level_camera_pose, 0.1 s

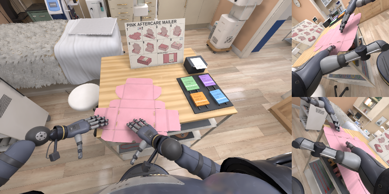R -21 615 177, -15 98 9, -67 -17 72, 96, tips 122 2 32, 27 146 94, 10 147 108, -16 144 98, -38 124 85. L -284 621 201, 15 99 5, -79 15 -60, 96, tips 122 -1 31, 26 -142 98, 4 -150 105, -19 -143 100, -39 -125 82. Base. Head -8 54. Camera 1481, 0 81 59, 100 0 0
R495654294485598509433483572096t500500500i500500500m500500500r500500500l500500500 L429655300515599505421515440096t500500500i500500500m500500500r500500500l500500500 B500500500 E500500

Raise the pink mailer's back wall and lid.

R504650295486598512427482565096t500499499i500498502m498502499r499501500 L427651304513599506419514443096i500499499m498506506r501500500
